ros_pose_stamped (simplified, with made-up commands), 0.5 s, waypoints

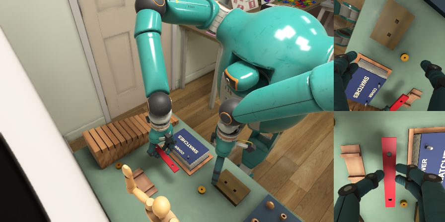R 471 -59 851, 0 -1 -100, -100 0 0, 18, tips 0 -17 146, 12 18 146, -12 17 147. L 363 115 881, -1 1 -100, 88 47 0, 113, tips 0 66 145, 12 -64 147, -12 -65 146. Base. Camera 728 307 1472, -45 -58 -68, -78 62 -1
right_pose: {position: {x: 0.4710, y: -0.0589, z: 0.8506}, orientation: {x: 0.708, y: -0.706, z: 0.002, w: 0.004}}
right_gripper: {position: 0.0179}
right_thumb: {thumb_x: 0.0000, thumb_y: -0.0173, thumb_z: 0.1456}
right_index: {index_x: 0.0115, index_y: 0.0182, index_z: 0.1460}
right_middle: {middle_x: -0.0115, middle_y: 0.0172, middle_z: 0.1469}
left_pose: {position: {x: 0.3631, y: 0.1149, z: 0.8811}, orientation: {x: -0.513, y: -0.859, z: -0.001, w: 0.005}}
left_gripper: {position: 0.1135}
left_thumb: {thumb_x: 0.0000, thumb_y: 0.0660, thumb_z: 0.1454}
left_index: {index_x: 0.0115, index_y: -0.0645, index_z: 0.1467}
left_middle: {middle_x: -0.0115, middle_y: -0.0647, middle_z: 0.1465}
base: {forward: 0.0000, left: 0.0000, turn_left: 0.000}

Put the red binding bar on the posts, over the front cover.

right_pose: {position: {x: 0.4216, y: -0.0588, z: 0.8496}, orientation: {x: 0.708, y: -0.706, z: -0.002, w: 0.002}}
right_gripper: {position: 0.0032}
right_thumb: {thumb_x: 0.0000, thumb_y: -0.0100, thumb_z: 0.1428}
right_index: {index_x: 0.0115, index_y: 0.0142, index_z: 0.1446}
right_middle: {middle_x: -0.0115, middle_y: 0.0113, middle_z: 0.1450}
left_pose: {position: {x: 0.3656, y: 0.1535, z: 0.8907}, orientation: {x: -0.463, y: -0.887, z: 0.000, w: 0.004}}
left_gripper: {position: 0.1142}
left_index: {index_x: 0.0115, index_y: -0.0648, index_z: 0.1466}
left_middle: {middle_x: -0.0115, middle_y: -0.0658, middle_z: 0.1464}
base: {forward: -0.0001, left: 0.0000, turn_left: 0.000}
